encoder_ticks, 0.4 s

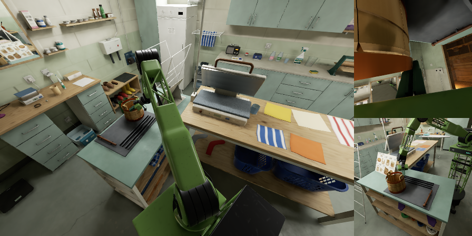R joints 20 63 90 81 57 28, 991 -122 159, 41 73 -55, -89 45 -6, 4. Torso joints 887. Base. Camera 3 141 952, 54 -47 -70, -66 -75 0
2273,2762,3077,2975,2692,2368,4,887,0,0,2048

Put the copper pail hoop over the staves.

2273,2770,3077,2982,2689,2355,0,887,0,0,2048
